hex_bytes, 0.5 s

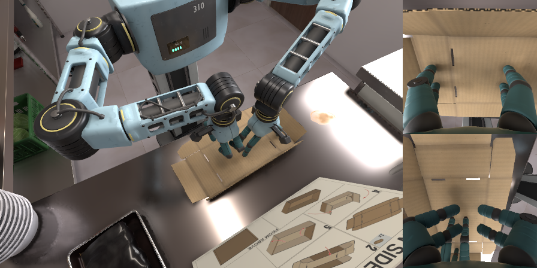R 22 561 294, 0 100 0, -51 0 86, 25, tips 19 -22 110, 19 19 109, -19 19 109, -19 -20 110. L 140 604 328, 0 100 0, -86 0 -51, 112, tips 19 66 131, 19 -66 131, -19 -67 131, -19 66 131. Base. Camera 617, -6 86 50, 100 7 0

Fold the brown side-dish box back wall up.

808ADBA39AD07F67F0CB680080080080080080080080080080080080080080080080080080016D80080080080080080080080E803800800800800800800
